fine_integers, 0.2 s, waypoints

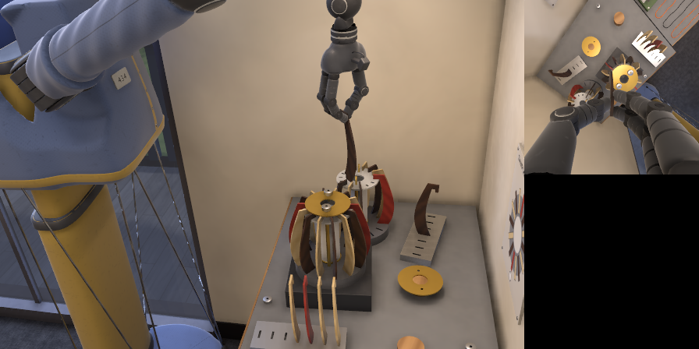R 733 -94 521, -2 1 -100, -83 -56 1, 0, tips 0 -10 176, 15 10 178, -15 11 177. Base. Camera 779 -1311 1071, -19 84 -51, 98 16 -10
73333,-9409,52061,27722,-14681,-355,0,0,-1037,17602,1517,1044,17758,-1517,1052,17734,0,0,0

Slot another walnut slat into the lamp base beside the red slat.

76969,-3728,52112,28666,-12705,-371,0,0,1818,16014,1517,-1163,16627,-1517,-1088,16623,3,2,2
